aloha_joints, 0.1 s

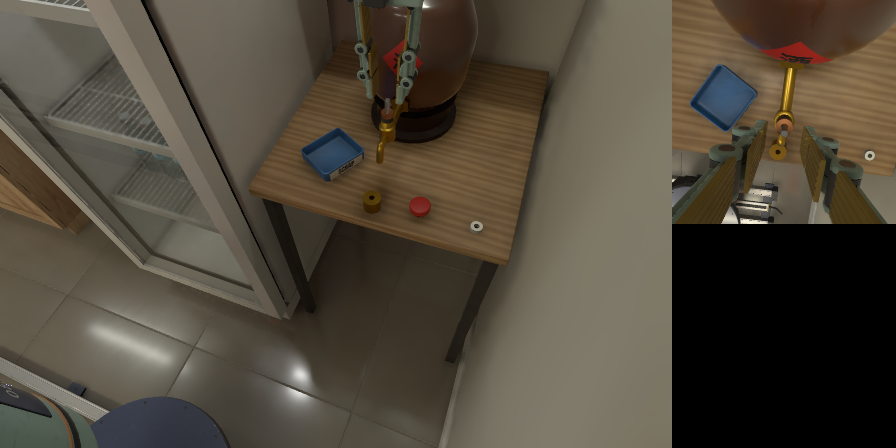R joints 27 45 90 0 44 -26, 792 -384 235, 0 0 -100, 0 -100 0, 40. Torso joints 165. Base. Camera 207 -575 720, 49 28 -83, 37 -92 -9
[0.467, 0.791, 1.578, 0.000, 0.775, -0.462, 0.23, 0.165, 0.000, 0.000, 0.000]

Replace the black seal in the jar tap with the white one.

[0.467, 0.811, 1.586, 0.000, 0.746, -0.463, 0.23, 0.165, 0.000, 0.000, 0.000]
